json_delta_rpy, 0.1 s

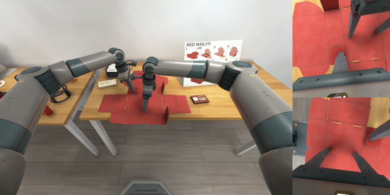R 597 14 16, 0 14 -99, 100 -1 0, 106. L 706 95 23, 0 -26 -97, -100 1 0, 0. Base. Head 0 46. Camera 133 0 545, 69 0 -72, 0 -100 0

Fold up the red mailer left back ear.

{"left": {"position": {"x": -16.3, "y": 3.7, "z": 6.5}, "rotation": {"roll": 1.0, "pitch": 0.1, "yaw": -1.0}}}
